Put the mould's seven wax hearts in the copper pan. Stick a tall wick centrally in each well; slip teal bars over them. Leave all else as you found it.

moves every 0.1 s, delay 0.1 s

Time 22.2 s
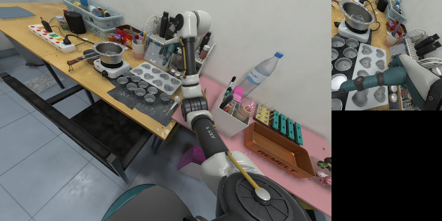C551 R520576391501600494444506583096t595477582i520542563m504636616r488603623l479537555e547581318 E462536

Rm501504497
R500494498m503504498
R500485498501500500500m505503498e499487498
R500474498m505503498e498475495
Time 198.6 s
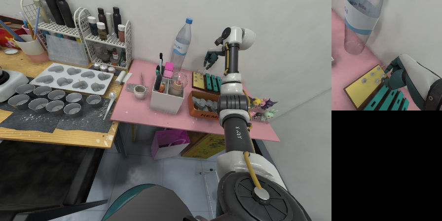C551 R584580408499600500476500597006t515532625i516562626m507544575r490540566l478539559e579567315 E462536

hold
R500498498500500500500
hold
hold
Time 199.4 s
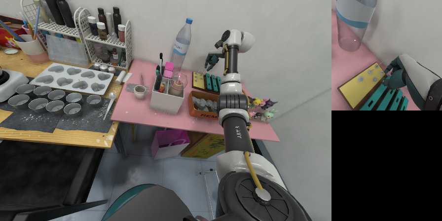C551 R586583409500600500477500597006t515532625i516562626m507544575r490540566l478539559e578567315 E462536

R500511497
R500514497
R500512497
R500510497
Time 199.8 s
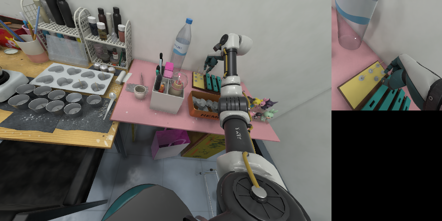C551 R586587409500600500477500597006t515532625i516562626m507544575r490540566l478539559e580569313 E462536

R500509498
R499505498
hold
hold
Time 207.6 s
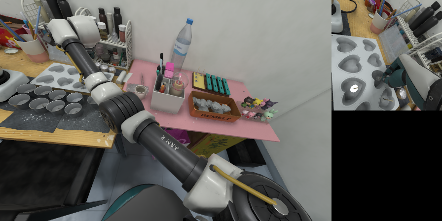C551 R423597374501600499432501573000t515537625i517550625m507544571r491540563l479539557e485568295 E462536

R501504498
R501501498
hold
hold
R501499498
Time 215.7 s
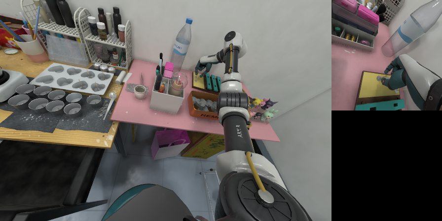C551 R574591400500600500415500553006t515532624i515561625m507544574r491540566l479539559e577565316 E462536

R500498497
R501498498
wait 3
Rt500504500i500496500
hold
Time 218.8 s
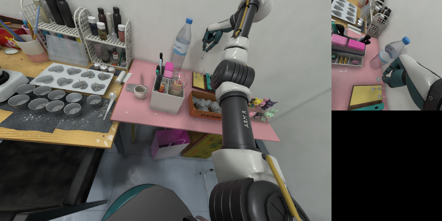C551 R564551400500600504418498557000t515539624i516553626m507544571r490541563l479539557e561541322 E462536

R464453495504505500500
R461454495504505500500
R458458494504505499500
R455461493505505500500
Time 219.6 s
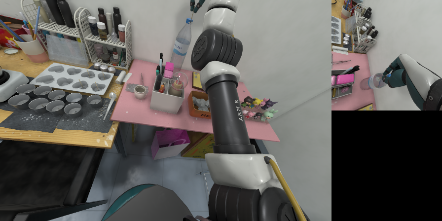C551 R532518398502599516427490568000t515539624i516553626m507544571r490541563l479539557e537528321 E462536

R456491489503504500500
R467496490503503500500
R482499494
R494499497
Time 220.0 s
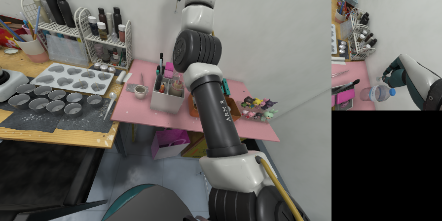C551 R514514394503598521431487571000t515539624i516553626m507544571r490541563l479539557e526531320 E462536

hold
hold
hold
Rt499501500m500500499r500500499l500500499
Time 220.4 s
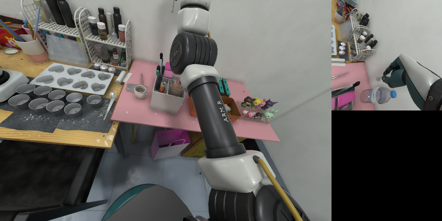C551 R512515394503598522431487571000t515539624i516553626m507544571r490541563l479539557e524532320 E462536

hold
R500498499t500502500i501497499
Rt500503499
R500498499
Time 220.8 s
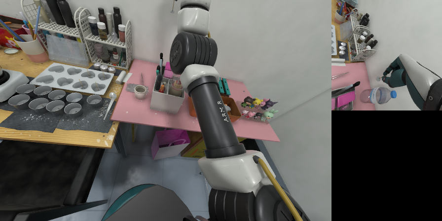C551 R512515394503598522431487571000t514538624i516553626m507544570r490541562l479539556e525531320 E462536

hold
Ri500497499
Rt501503500
B500497505
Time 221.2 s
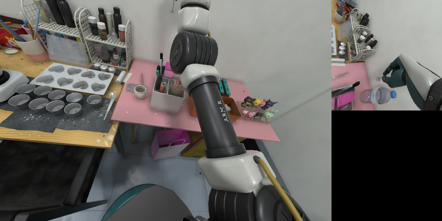C551 R512515394503598522431487571000t514538624i517553626m507544570r490541562l479539556e525531320 E462536

B499490519
B499482536
B499477545
B499479539
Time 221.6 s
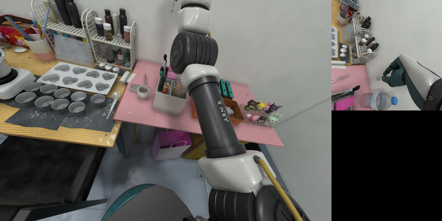C551 R512514394503598522431486571000t515539625i517553626m507544570r490541562l479539556e525531321 E462536

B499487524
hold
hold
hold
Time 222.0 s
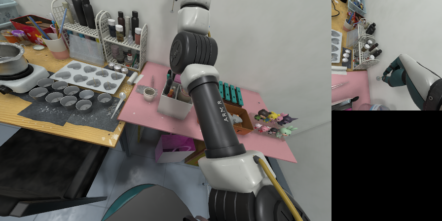C551 R512515394503598521431487571000t515539625i517553626m507544570r490541562l479539556e524531319 E462536

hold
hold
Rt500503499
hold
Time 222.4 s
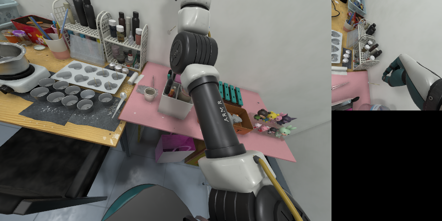C551 R512515394503598522431487571000t515539625i517552625m507544570r490541562l479539556e525531320 E462536

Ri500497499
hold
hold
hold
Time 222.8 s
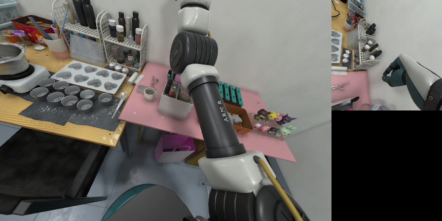C551 R512515394503598522431487571000t515540624i517552625m507544570r490541562l479539556e525531320 E462536

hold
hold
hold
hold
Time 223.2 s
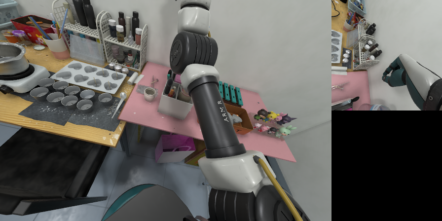C551 R512515394503598522431487571000t515540624i517552625m507544570r490541562l479539556e525531320 E462536

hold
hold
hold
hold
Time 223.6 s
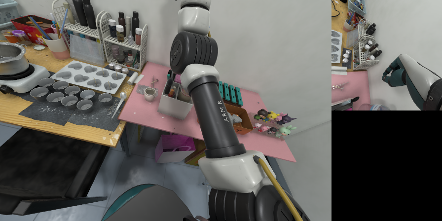C551 R512515394503598522431487571000t515540624i517552625m507544570r490541562l479539556e525531320 E462536

hold
R491503496499499500500
R481508494498498499500
R467515490498496499500
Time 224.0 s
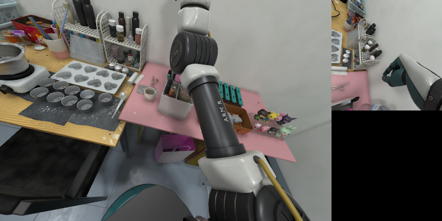C551 R511515394503598521431487571000t515540624i517552625m507544570r490541562l479539556e524532320 E462536

R458520488497495499500
R453524486496494499500
R451526485496494499500
R453527484496494499500
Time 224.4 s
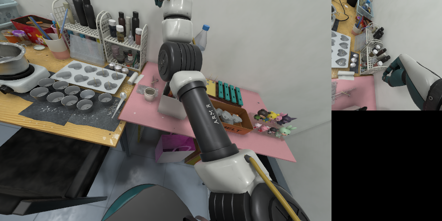C551 R496523390503598517426491566000t515540624i517552625m507544570r490541562l479539556e516538319 E462536

R453527484496494499500
R453528483496494500500
R453528483497495500500
R454529483497495500500
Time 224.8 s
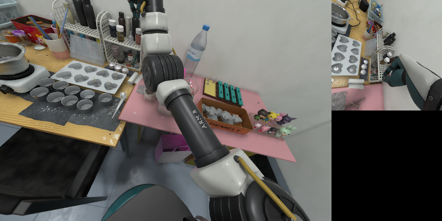C551 R477535384503599512421495561000t515540624i517552625m507544570r490541562l479539556e507547315 E462536

R454530483497495500500
R454531483497495500500
R454531483498495500500
R455531483498495501500
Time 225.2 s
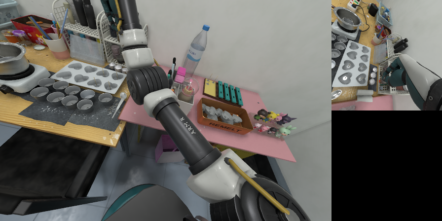C551 R458548378503600508417498555000t515540624i517552625m507544570r490541562l479539556e498554310 E462536

R456531483497495501500
R457532483497495501500
R457532482498495501500
R458533483498495501500
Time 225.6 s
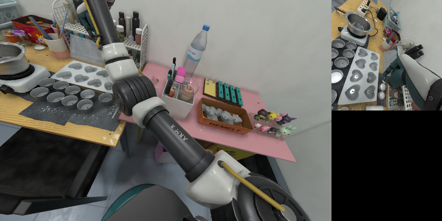C551 R440561371502600504413500549000t515540624i517552625m507544570r490541562l479539556e491560303 E462536

R459536483498496501500
R463538485498496501500
R468539486499497501500
R477536490499498501500
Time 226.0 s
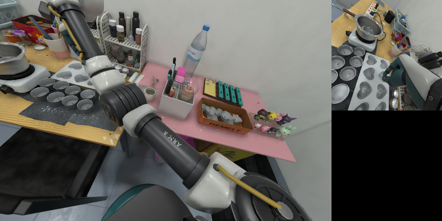C551 R424576365501600501410500543000t515540624i517552625m507544570r490541562l479539556e485563297 E462536

R487528494
R496515497500499501500
hold
R500498498
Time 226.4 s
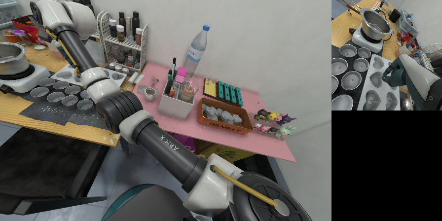C551 R417589363500600500409500541000t515540624i517552625m507544570r490541562l479539556e484567294 E462536

R500498498
hold
R504498500501500499500t500502499i500498499
R510497503502501497500t501499499i500502500m500500502r500500502l500500502
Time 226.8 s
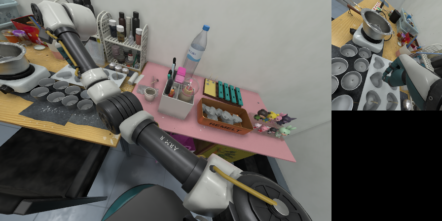C551 R417589363500600500409500541000t515540624i517552625m507544570r490541562l479539556e484568294 E462536

R519497507504502496500t500496500i499506500m500500504
R529496512506503494500t500495500i499507500
R537496516507504492500r500500502l500500502
R543495520508505491500
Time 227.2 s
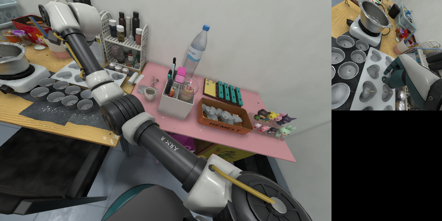C551 R428588368508599507411504545001t515535624i516558625m507544574r491541565l479539559e486572296 E462536

R545496521508505491500
R547497521508505491500
R547497520507505491500
R547496520507504491500
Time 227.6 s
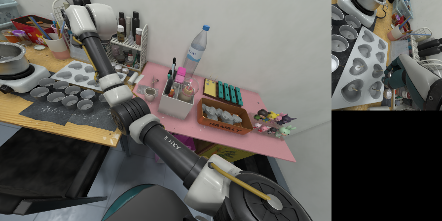C551 R445587376519597516414508551002t515534624i516559625m507544574r491541566l479539560e490575298 E462536

R546496520507504492500
R544496520506504493500
R539497517505503494500
R530496512504502495500
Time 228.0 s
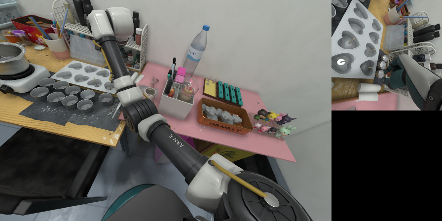C551 R466586386531592523419513557002t515534624i516559625m507544574r491541566l479539560e498580303 E462536

R519497507503501497500
R508497502
hold
R500498498
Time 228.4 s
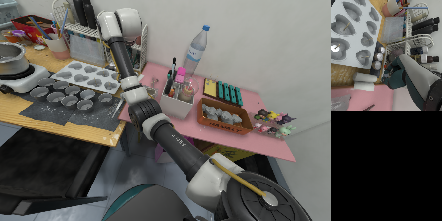C551 R471586388533591525420514558002t515534624i516559625m507544574r491541566l479539560e500581304 E462536

hold
B500501500
R500498499 B497508500
B492520500
B486535499
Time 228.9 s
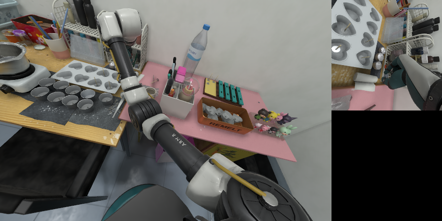C551 R471586388533591525420514558002t515534624i516559625m507544574r491541566l479539560e500581304 E462536

B481546499
B478553499
B478554500
B479551500
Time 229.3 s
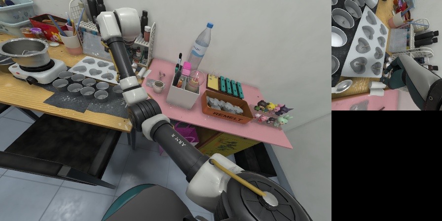C551 R470585388533591525419513558002t515534624i516559625m507544574r491541566l479539560e502581306 E462536

B483542500
B488530499
B494515499
hold
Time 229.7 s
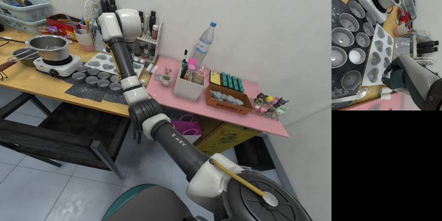C550 R471585389534591526419514558002t515534624i516559625m507544574r491541566l479539560e502581306 E462536

hold
hold
hold
hold
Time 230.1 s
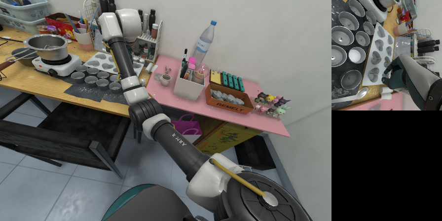C551 R471586388533591525420514558002t515534624i516559625m507544574r491541566l479539560e500581304 E462536

hold
hold
hold
hold
R508499503501500499500
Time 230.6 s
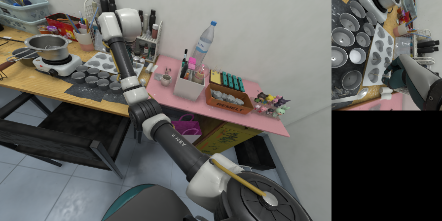C551 R471586388533591525420514558002t515534624i516559625m507544574r491541566l479539560e500581304 E462536

R518500508502501498500
R532502515503502497500
R541503519504502496500
R548504523505502495500
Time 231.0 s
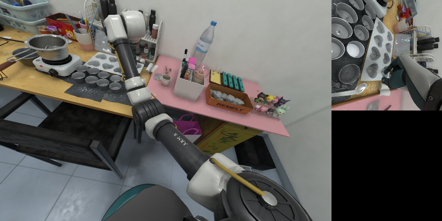C551 R477587392536589527421514559002t515534624i516559625m507544574r491541566l479539560e504582306 E462536

R548505523505502495500
R549505523505502495500
R548505523505503495500
R550506524505503494500
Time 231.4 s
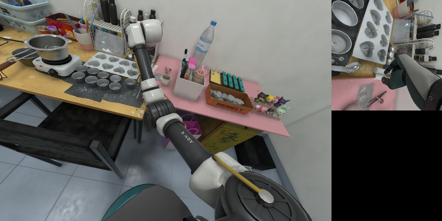C551 R497589401542585531423515562002t515534624i516559625m507544574r491541566l479539560e516585310 E462536

R548506524505503494500
R548507524505502494500
R546506522505502495500
R537505517504502496500
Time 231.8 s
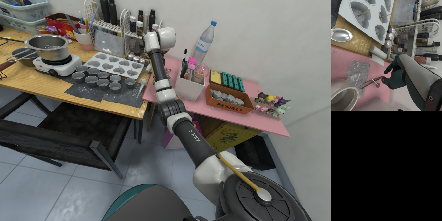C551 R517592412550579535427517566002t515534624i516559625m507544574r491541566l479539560e527586314 E462536

R525503511503501498500
R512501505502501499500
R504498501
hold
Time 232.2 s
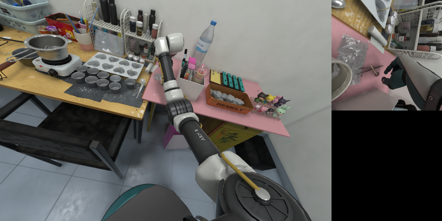C551 R528594418554576537429517568002t515534624i516559625m507544574r491541566l479539560e533585315 E462536

hold
R500498498
R500499498
R501504499498499502500
R502509499496499504500
